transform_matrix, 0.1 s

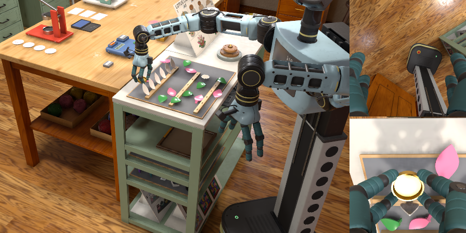R 552 -475 921, 1 0 -100, -65 -76 -1, 24, tips 19 -20 130, 19 20 131, -19 21 131, -19 -21 130. L 431 349 1190, 0 0 -100, 24 -97 0, 112, tips 19 66 131, 19 -66 131, -19 -66 131, -19 66 131. Base. Camera 855 1163 1918, -22 -78 -59, -97 25 3
right matrix: 0.764 -0.646 0.006 0.552 -0.646 -0.764 0.004 -0.475 0.002 -0.007 -1.000 0.921; gripper: 0.024; thumb: 0.019 -0.020 0.130; index: 0.019 0.020 0.131; middle: -0.019 0.021 0.131; ring: -0.019 -0.021 0.130
left matrix: 0.970 0.244 -0.001 0.431 0.244 -0.970 -0.003 0.349 -0.001 0.003 -1.000 1.190; gripper: 0.112; thumb: 0.019 0.066 0.131; index: 0.019 -0.066 0.131; middle: -0.019 -0.066 0.131; ring: -0.019 0.066 0.131
base: 0.000 0.000 0.000

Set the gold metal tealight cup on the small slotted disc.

right matrix: 0.763 -0.646 0.004 0.551 -0.646 -0.763 0.005 -0.475 0.000 -0.006 -1.000 0.923; gripper: 0.010; thumb: 0.018 -0.010 0.127; index: 0.019 0.003 0.124; middle: -0.019 0.002 0.124; ring: -0.019 -0.004 0.124
left matrix: 0.970 0.244 -0.001 0.431 0.244 -0.970 -0.003 0.348 -0.002 0.003 -1.000 1.190
